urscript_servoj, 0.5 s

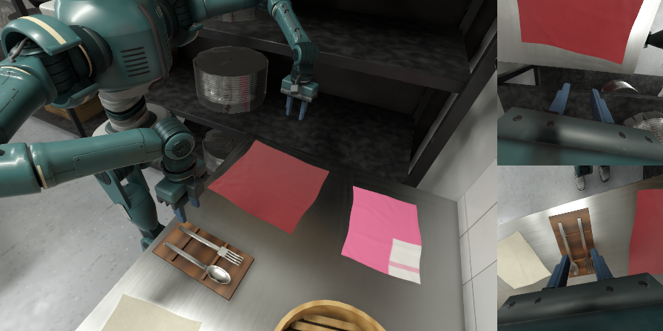R joints 92 63 -104 123 -96 79 -115, 371 -251 1007, 0 0 -100, 8 100 0, 40. L joints 104 49 -120 99 96 -70 126, 472 261 1003, 0 1 -100, -98 18 0, 39. Torso joints 497. Base. Camera 646 -554 1522, -28 67 -69, 91 41 3
servoj([1.6003, 1.1031, -1.8071, 2.1470, -1.6799, 1.3871, -2.0092]) # right
rq_move(163) # right
servoj([1.8084, 0.8517, -2.0880, 1.7246, 1.6760, -1.2220, 2.2062]) # left
rq_move(165) # left
set_torso([0.497])
set_base([0.000, 0.000, 0.0000])

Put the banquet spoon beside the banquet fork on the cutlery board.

servoj([1.4716, 1.2128, -1.9073, 2.0877, -1.8351, 1.2187, -2.1085]) # right
servoj([1.8052, 0.8505, -2.0896, 1.7232, 1.6737, -1.2184, 2.2063]) # left
set_torso([0.498])
set_base([0.000, 0.000, -0.0001])
